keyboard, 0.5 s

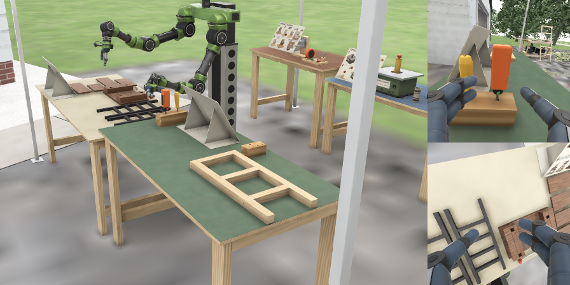R -765 726 3260, -26 94 22, -30 -29 91, 60, tips 0 -39 146, 12 38 146, -12 38 146. L -340 844 2841, 52 13 -84, -85 0 -53, 66, tips 0 42 146, 12 -40 147, -12 -41 146. Base. Camera 1815, 0 38 92, 100 0 0

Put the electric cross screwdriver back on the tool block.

L> a15 r4 w22
